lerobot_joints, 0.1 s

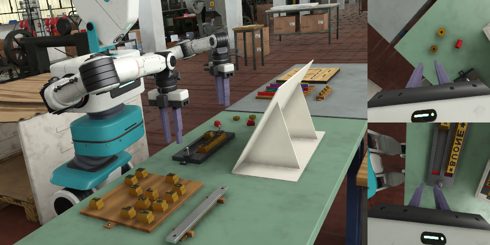R joints 109 28 -96 119 -74 85 7, 346 -71 64, 1 1 -100, 99 -13 1, 33. L joints 104 75 -91 116 99 -100 -89, 381 354 73, 0 0 -100, 76 -66 -1, 38. Torso joints 288. Camera 908 -1158 496, -41 86 -30, 91 40 -10
{"right_j1.pos": 109.1, "right_j2.pos": 28.5, "right_j3.pos": -95.8, "right_j4.pos": 118.8, "right_j5.pos": -74.2, "right_j6.pos": 84.6, "right_j7.pos": 6.5, "right_grip.pos": 26, "left_j1.pos": 104.5, "left_j2.pos": 74.6, "left_j3.pos": -91.3, "left_j4.pos": 115.6, "left_j5.pos": 99.0, "left_j6.pos": -100.0, "left_j7.pos": -89.3, "left_grip.pos": 30, "t1.pos": 288.4}

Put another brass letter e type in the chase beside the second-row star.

{"right_j1.pos": 109.5, "right_j2.pos": 40.0, "right_j3.pos": -95.9, "right_j4.pos": 126.4, "right_j5.pos": -74.2, "right_j6.pos": 86.8, "right_j7.pos": 3.0, "right_grip.pos": 26, "left_j1.pos": 104.5, "left_j2.pos": 74.6, "left_j3.pos": -91.3, "left_j4.pos": 115.6, "left_j5.pos": 99.0, "left_j6.pos": -100.1, "left_j7.pos": -89.2, "left_grip.pos": 30, "t1.pos": 288.3}
